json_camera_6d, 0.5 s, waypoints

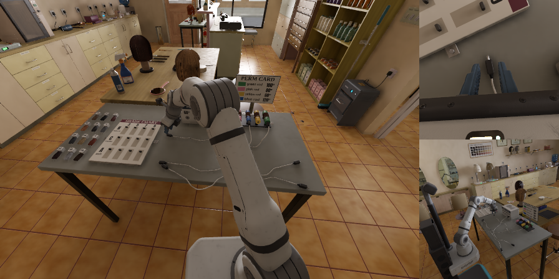R -222 -54 861, -35 54 76, 42 -64 64, 29. Base. Camera 609, 0 -72 -69
{"arm": {"position": [-0.222, -0.054, 0.861], "rotation": [-0.833, -0.553, 0.004, 0.425, -0.636, 0.645], "gripper": 0.029}, "base": [0.000, 0.000, 0.000]}

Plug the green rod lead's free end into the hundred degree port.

{"arm": {"position": [-0.220, -0.035, 0.878], "rotation": [-0.873, -0.483, -0.064, 0.316, -0.662, 0.679], "gripper": 0.029}, "base": [0.000, 0.000, 0.000]}
